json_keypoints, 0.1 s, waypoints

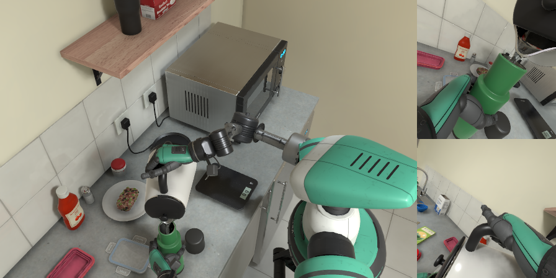R 526 -10 417, 48 24 -84, 86 7 51, 0, tips 66 96 78, 22 48 79, 5 43 75, -12 39 69, -29 41 65. L 488 30 137, -28 -87 -42, -95 32 -2, 57, tips 16 -11 124, 21 -82 125, 3 -85 125, -13 -87 121, -27 -87 109. Camera 278 640 1280, 10 -69 -72, -99 -14 -1
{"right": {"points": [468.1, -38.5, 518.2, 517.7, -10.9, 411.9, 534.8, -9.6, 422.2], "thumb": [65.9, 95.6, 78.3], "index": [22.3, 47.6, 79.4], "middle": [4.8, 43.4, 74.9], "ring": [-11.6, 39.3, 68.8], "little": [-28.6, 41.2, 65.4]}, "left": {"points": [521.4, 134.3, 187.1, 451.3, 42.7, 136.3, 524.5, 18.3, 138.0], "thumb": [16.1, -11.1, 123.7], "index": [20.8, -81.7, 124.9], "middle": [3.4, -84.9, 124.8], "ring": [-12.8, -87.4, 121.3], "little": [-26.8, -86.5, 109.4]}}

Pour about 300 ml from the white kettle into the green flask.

{"right": {"points": [466.0, -32.1, 522.4, 515.1, -7.9, 415.1, 532.3, -6.3, 425.2], "thumb": [64.7, 96.3, 78.7], "index": [22.3, 48.2, 74.9], "middle": [4.6, 45.6, 69.8], "ring": [-11.7, 41.5, 64.9], "little": [-28.7, 41.8, 62.7]}, "left": {"points": [520.0, 134.5, 187.4, 456.9, 40.6, 136.5, 516.1, 20.9, 137.9], "thumb": [19.3, -56.0, 111.7], "index": [20.6, -57.8, 120.9], "middle": [3.6, -68.0, 120.7], "ring": [-12.7, -79.7, 121.7], "little": [-25.9, -84.3, 109.6]}}
